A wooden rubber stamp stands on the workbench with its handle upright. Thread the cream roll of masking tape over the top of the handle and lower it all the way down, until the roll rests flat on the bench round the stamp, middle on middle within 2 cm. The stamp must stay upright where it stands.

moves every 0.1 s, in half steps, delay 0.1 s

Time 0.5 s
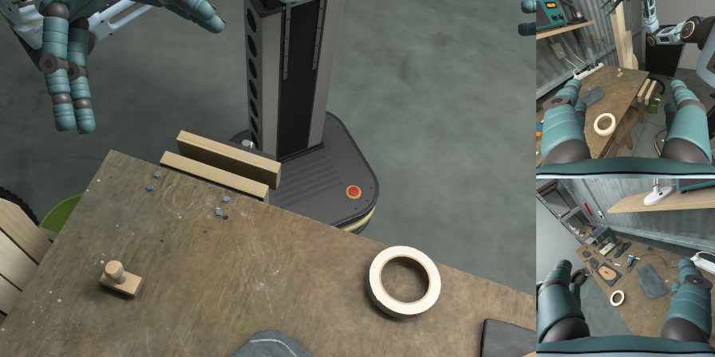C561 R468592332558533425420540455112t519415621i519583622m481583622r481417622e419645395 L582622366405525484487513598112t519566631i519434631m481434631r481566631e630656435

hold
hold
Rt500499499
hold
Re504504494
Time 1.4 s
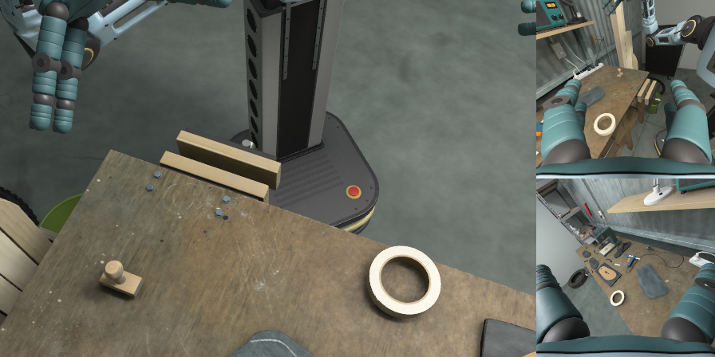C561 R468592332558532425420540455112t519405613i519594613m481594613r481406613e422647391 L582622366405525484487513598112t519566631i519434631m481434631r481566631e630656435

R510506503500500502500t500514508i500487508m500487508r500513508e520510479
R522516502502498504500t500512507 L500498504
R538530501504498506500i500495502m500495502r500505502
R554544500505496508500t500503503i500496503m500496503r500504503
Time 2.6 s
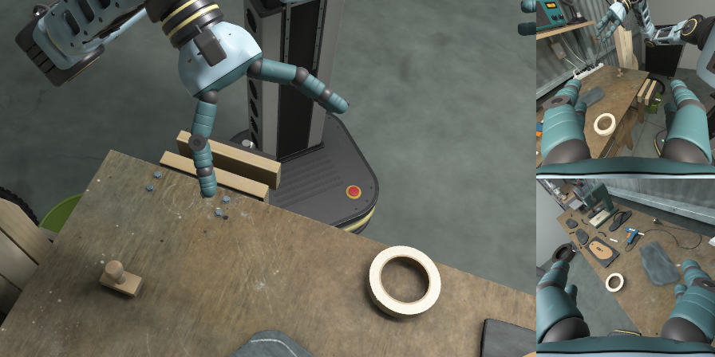C561 R502622329552558438415527454112t519422624i519578624m481578624r481422624e423642389 L582622366405525484487513598112t519566631i519434631m481434631r481566631e630656435

R589596492518490525500
R591596492518490527500
R593596493518490527500
R595596495518490529500
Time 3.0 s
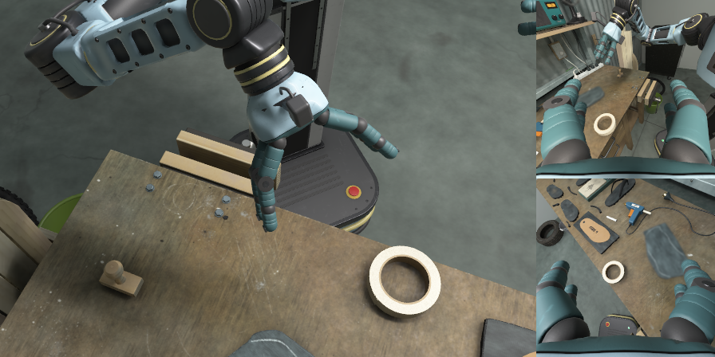C561 R517640327545572448414519452112t519422624i519578624m481578624r481422624e433644378 L582622366405525484487513598112t519566631i519434631m481434631r481566631e630656435

R590598496518490527500
R586600496518490527500
R583602496516490525500
R581606494516490525500
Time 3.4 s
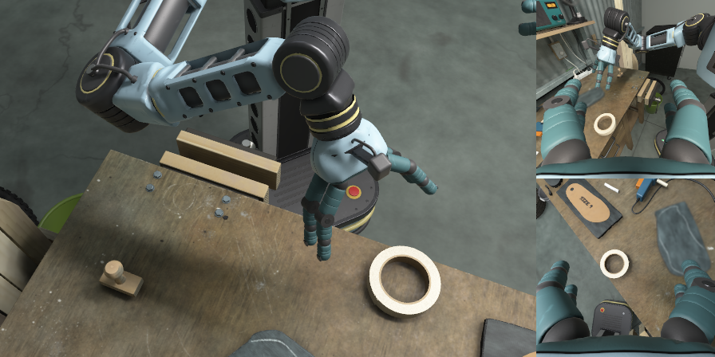C561 R532657326535584459415510448112t519422624i519578624m481578624r481422624e450649370 L582622366405525484487514598112t519566631i519434631m481434631r481566631e630656435

R577610495514490523500
R571612495514492523500
R562616496513494521500
R554616496511494519500
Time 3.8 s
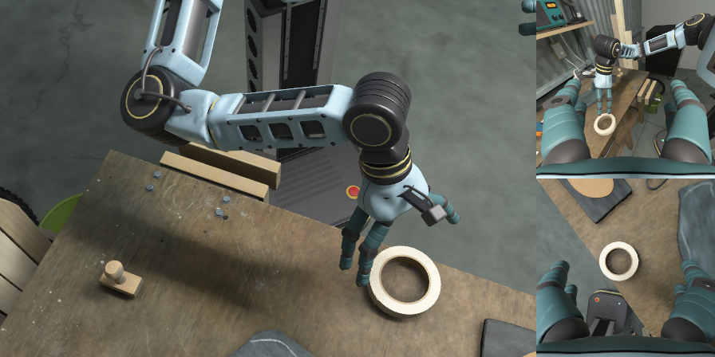C561 R544677325524592469417503445112t519422624i519578624m481578624r481422624e464653367 L582622366405525484487513598112t519566631i519434631m481434631r481566631e630656435

R542610497509494513500
R530596498507496509500
R516578499
R508556501e513524509
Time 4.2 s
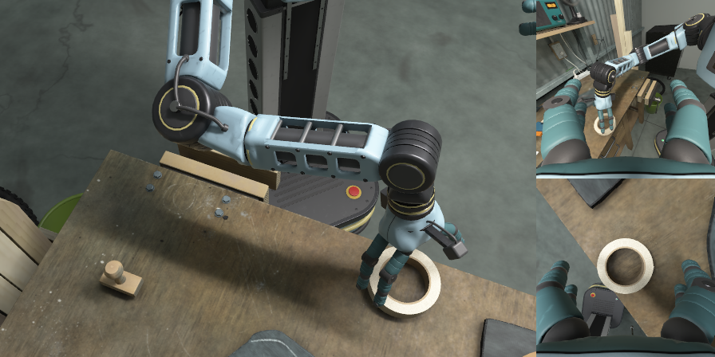C561 R551694324519595474418500442112t519422624i519578624m481578624r481422624e471657368 L582622366405525484487514598112t519566631i519434631m481434631r481566631e630656435

R502536502
R500520502
hold
hold
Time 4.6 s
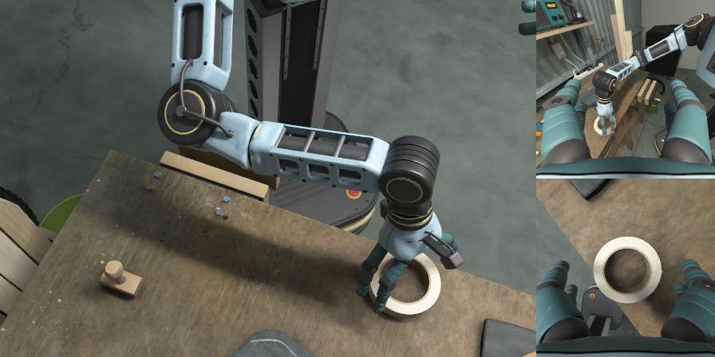C561 R551699324519595474418500443112t519422624i519578624m481578624r481422624e471660369 L582622366405525484487514598112t519566631i519434631m481434631r481566631e630656435

R498500502
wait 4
R498498504
hold
hold
hold
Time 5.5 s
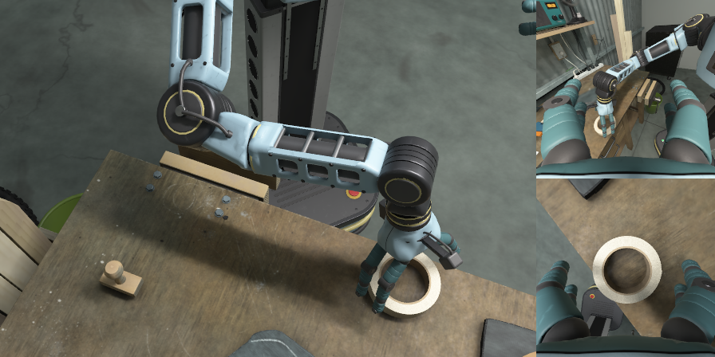C561 R551699324519595474418500443112t519422624i519578624m481578624r481422624e471660369 L582622366405525484487514598112t519566631i519434631m481434631r481566631e630656435

hold
R500502502
R498506502
R498510500
R496512500t500505503i500497502m500497502r500503502
R498512500t500506504i500496503m500496503r500504503
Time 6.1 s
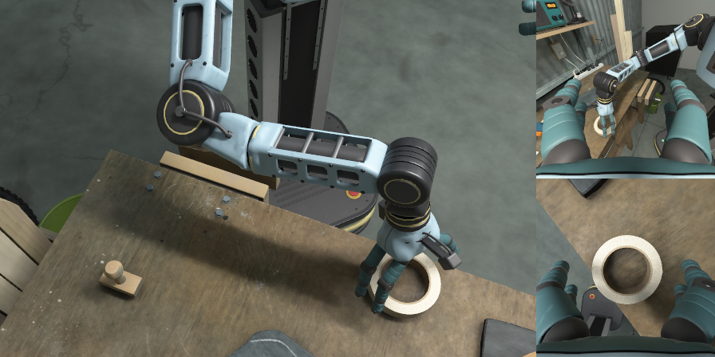C561 R551700324519595474418500443112t519422624i519578624m481578624r481422624e471660369 L582622366405525484487514598112t519566631i519434631m481434631r481566631e630656435

R498512502500500502500t500505503i500496503m500496503r500504503
R498510502i500498501m500498501r500502501
R498510502i500498501m500498501r500502501
R498512502
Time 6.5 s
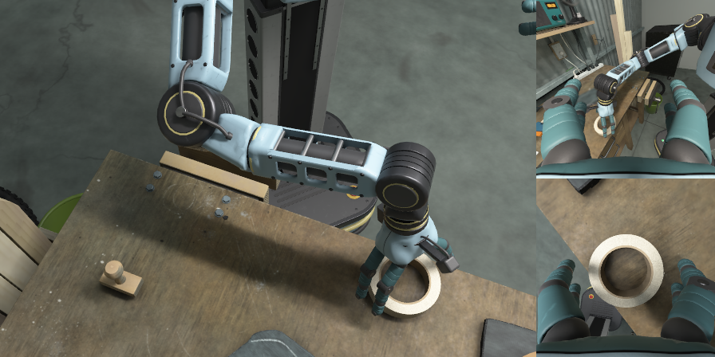C561 R550703324518595474418500443112t519428628i519574626m481574626r481426626e471661370 L582622366405525484487514598112t519566631i519434631m481434631r481566631e630656435

R500512502i500499501m500499501r500501501
R500512502
R500512502
R498510502
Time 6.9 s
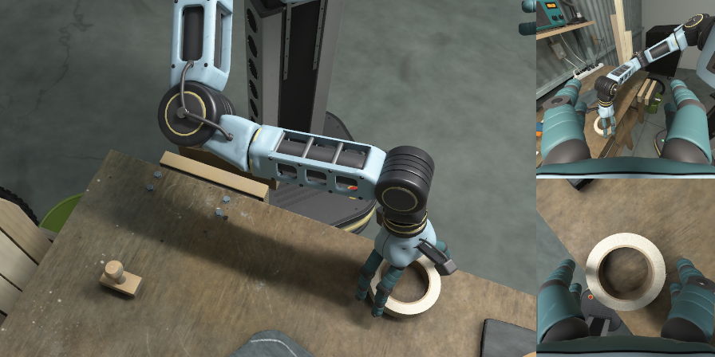C561 R550705324518595474418500443112t519428628i519573627m481573627r481427627e471662370 L582622366405525484487514598112t519566631i519434631m481434631r481566631e630656435

R498510502
hold
hold
hold
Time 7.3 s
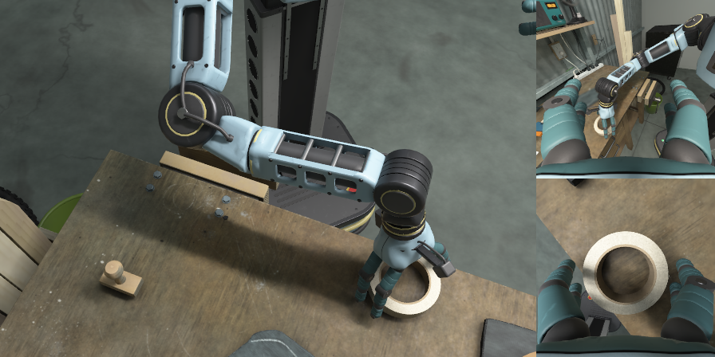C561 R550707324518595474418500443112t519428628i519573627m481573627r481427627e471662370 L582622366405525484487514598112t519566631i519434631m481434631r481566631e630656435

hold
Rt500510504i500490504m500490504r500510504
Rt500512504i500488504m500488504r500512504
Rt500511503i500489503m500489503r500511503
Rt500511500i500487501m500487501r500513501
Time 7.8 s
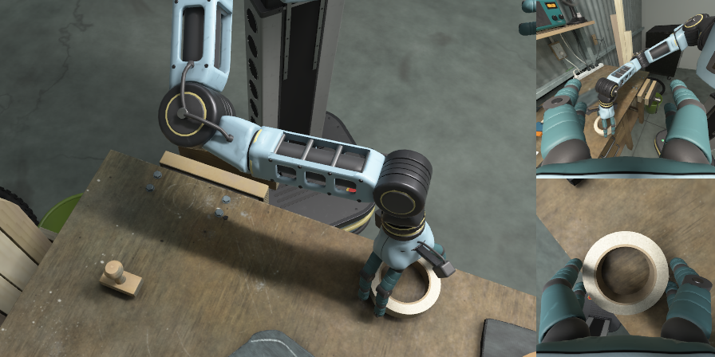C561 R550707324518595474418500443108t519439631i519563631m481563631r481437631e471662370 L582622366405525484487514598112t519566631i519434631m481434631r481566631e630656435

Rt500504501i500493502m500493502r500507502
Rt500509502i500483503m500484503r500516503
Rt500518503i500471503m500472503r500528503
Rt500521502i500467502m500468502r500532502
hold
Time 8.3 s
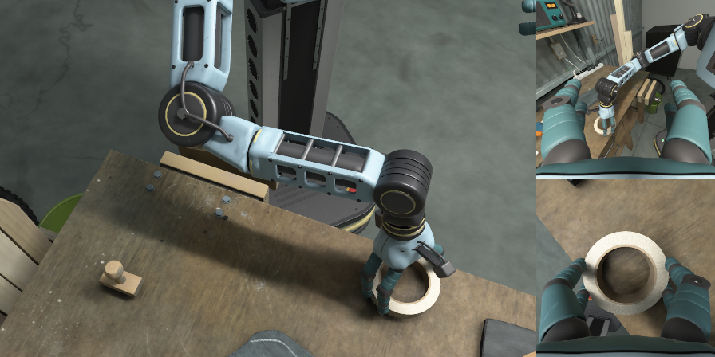C561 R550706324518595474418500443098t519443632i519558632m481557632r481444632e471662370 L582622366405525484487514598112t519566631i519434631m481434631r481566631e630656435

Rt500520503
R498498502m500468502
R498494502
R496484502
R492468501
R478454502
R454440503
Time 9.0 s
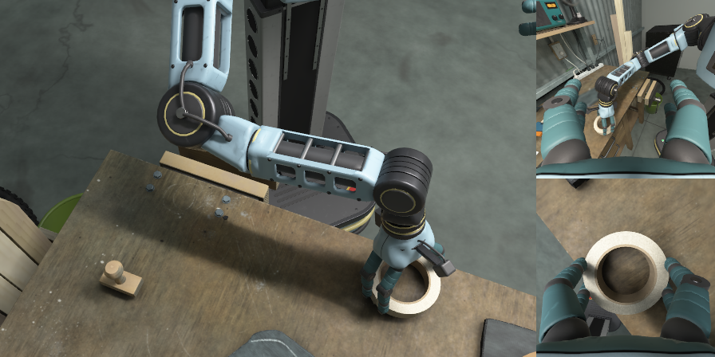C561 R549704324518595474418500443098t519443632i519557632m481557632r481444632e469661370 L582622366405525484487513598112t519566631i519434631m481434631r481566631e630656435

R426434501500504500500
R402434501500514500500
R384442502500522500500
R373450503500530500500
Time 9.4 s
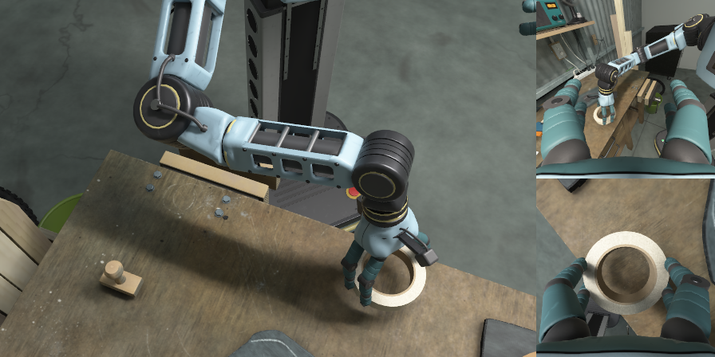C561 R537693324517595473416500446098t519443632i519557632m481557632r481444632e457657370 L582622366405525484487513598112t519566631i519434631m481434631r481566631e630656435

R367460503500534500500e408478530
R365466503502538502500
R365472503502542502500
R365476503502544502500
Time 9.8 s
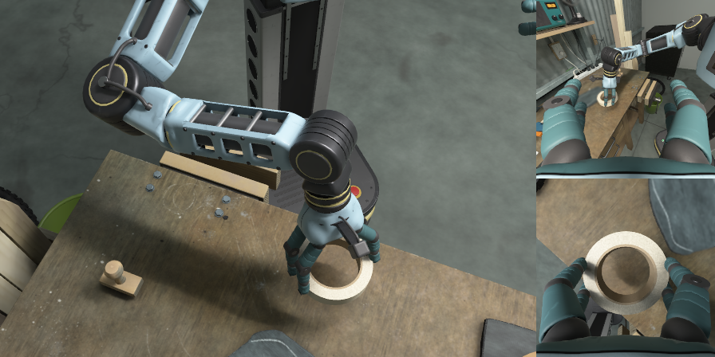C561 R512686324511595469406500467098t519443632i519557632m481557632r481444632e440652376 L582622366405525484487513598112t519566631i519434631m481434631r481566631e630656435

R363480504500544502500
R363484502500546502500
R363486502500546502500
R363488502502544500500
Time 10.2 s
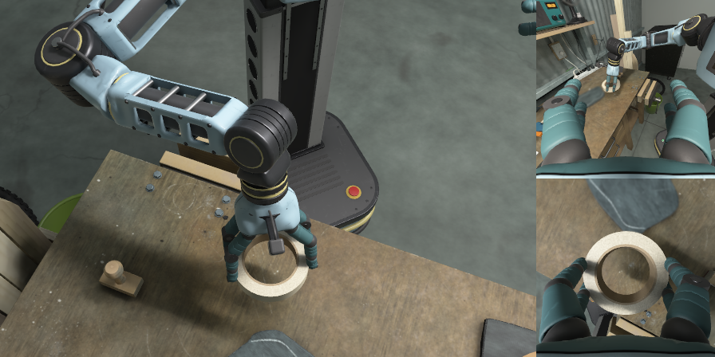C561 R491683324504595468401500489098t519443632i519557632m481557632r481444632e425642386 L582622366405525484487513598112t519566631i519434631m481434631r481566631e630656435

R363490502502542500500
R363492504500542502500
R365494505500538502500
R367496505500536502500
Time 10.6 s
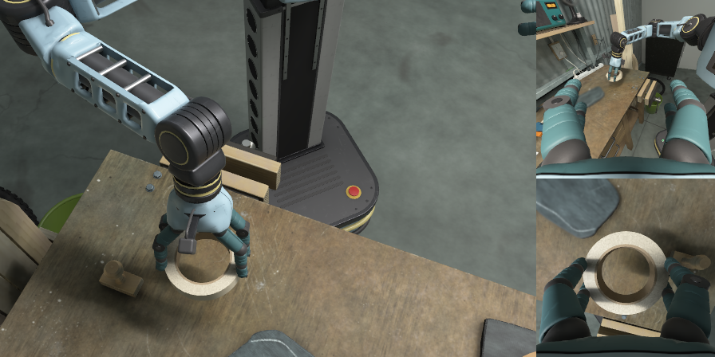C561 R468682324496595468401500515098t519443632i519557632m481557632r481444632e416626397 L582622366405525484487513598112t519566631i519434631m481434631r481566631e630656435

R375496503500530502500
R391500504500522502500
R414500504500514502500
R438502504
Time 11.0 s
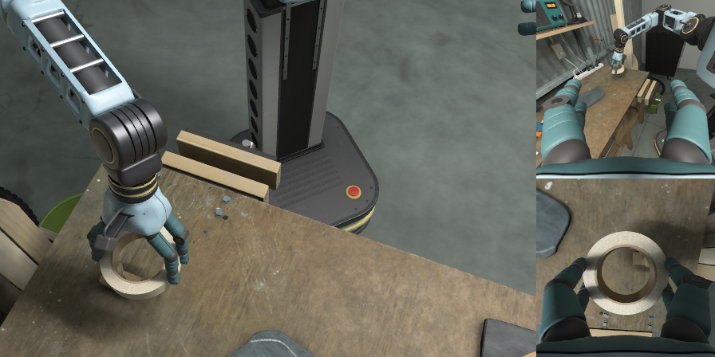C561 R447682324490595470405500531098t519443632i519557632m481557632r481444632e413614406 L582622366405525484487513598112t519566631i519434631m481434631r481566631e630656435

R458502503
R476502502
R488502503
hold
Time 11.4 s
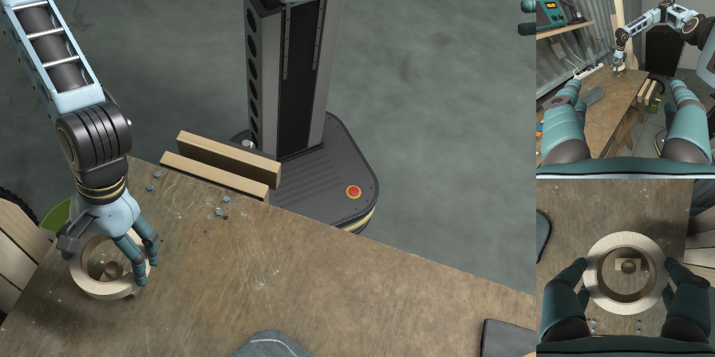C561 R440683324489595470405500532098t519443632i519557632m481557632r481444632e413612408 L582622366405525484487513598112t519566631i519434631m481434631r481566631e630656435

hold
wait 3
R504496504
hold
Rt499520502i501467502m501469502r501531502
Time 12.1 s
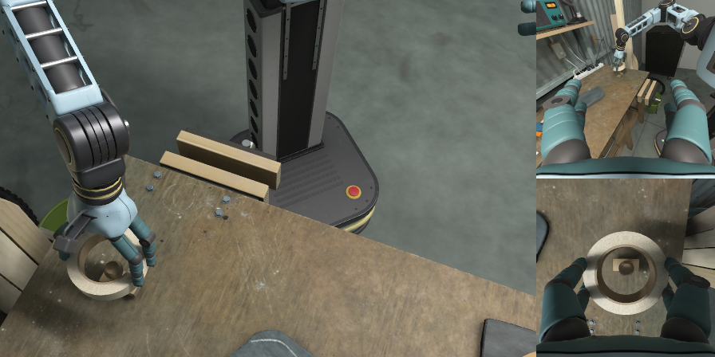C561 R439683324489595470405499532098t519443632i519557632m481557632r481444632e413612408 L582622366405525484487513598112t519566631i519434631m481434631r481566631e630656435

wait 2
R500502502
R498510502i501467502m501469502r501530502
R498522502
R498532502500500498500
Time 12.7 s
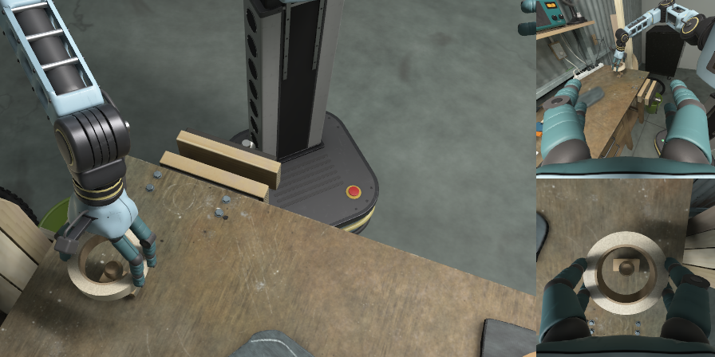C561 R439685324489595470405499532098t519443632i519557632m481557632r481444632e413612407 L582622366405525484487513598112t519566631i519434631m481434631r481566631e630656435

R500542502
R500548502
R502548504
R500544504
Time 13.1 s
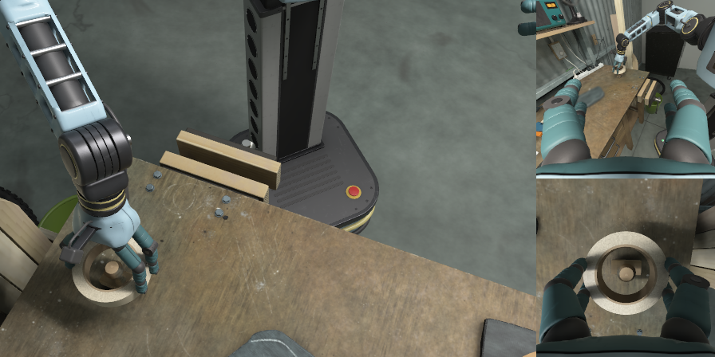C561 R439693324490595470405500532098t519443632i519557632m481557632r481444632e413615405 L582622366405525484487513598112t519566631i519434631m481434631r481566631e630656435

R502536504
R500526504
R502516502i501467502m501469502r501530502
R502508502i501467502m501469502r501530502
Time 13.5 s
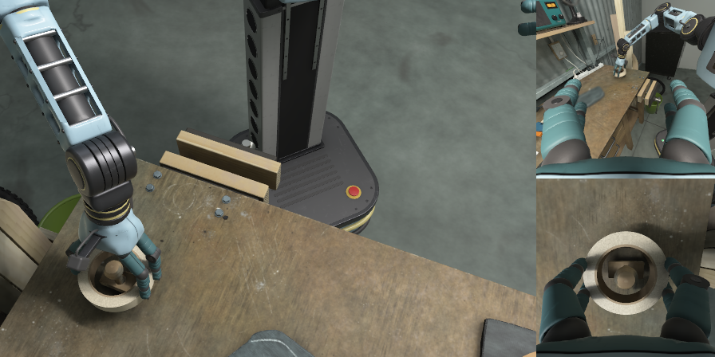C561 R439699324490595470405500532098t519443632i519557632m481557632r481444632e414616404 L582622366405525484487513598112t519566631i519434631m481434631r481566631e630656435

Ri501467502m501469502r501530502
Ri501467502m501469502r501530502
Ri501467502m501469502r501530502
Ri501467502m501469502r501530502
Ri501467502m501469502r501530502
Ri501467502m501469502r501530502
R500498504i501467502m501469502r501530502
R500500504i501467502m501469502r501530502
R500502504i501467502m501469502r501530502
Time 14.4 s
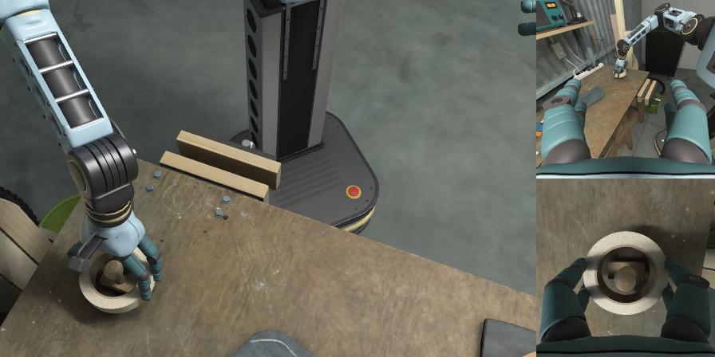C561 R439699324490595470405500532098t519443632i519558632m481557632r481444632e414617404 L582622366405525484487513598112t519566631i519434631m481434631r481566631e630656435

R500506502i501467502m501469502r501530502
R500510502i501467502m501469502r501530502
R500512502i501467502m501469502r501530502
R500514504i501467502m501469502r501530502
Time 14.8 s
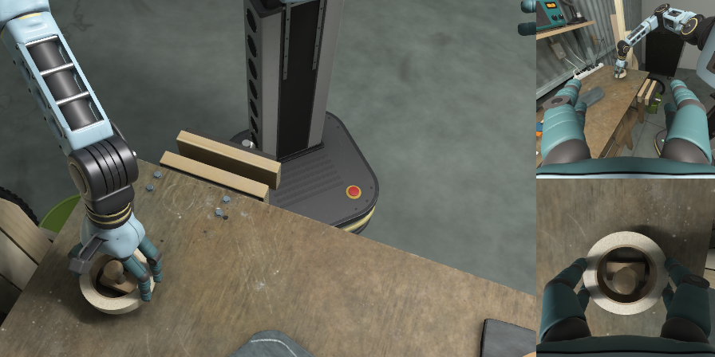C561 R439701324490595470405500532098t519443632i519558632m481557632r481444632e414618403 L582622366405525484487513598112t519566631i519434631m481434631r481566631e630656435

R502516504i501467502m501469502r501530502
R502518504i501467502m501469502r501530502
R502518502i501467502m501469502r501530502
R500514502i501467502m501469502r501530502
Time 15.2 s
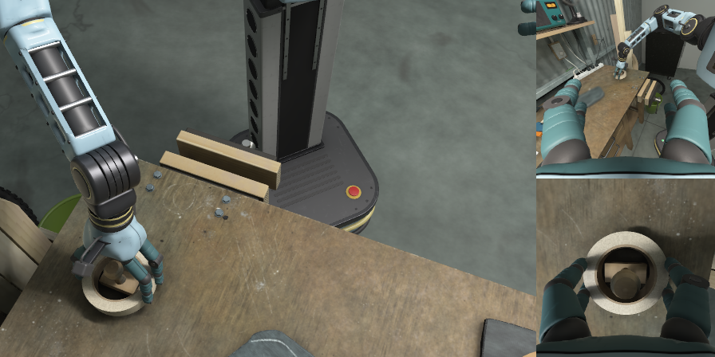C561 R439705324490595470405500532098t519443632i519558632m481557632r481444632e414619402 L582622366405525484487513598112t519566631i519434631m481434631r481566631e630656435

R500510502500502500500i501467502m501469502r501530502
R500506504i501467502m501469502r501530502
R502502504i501467502m501469502r501530502
Ri501467502m501469502r501530502
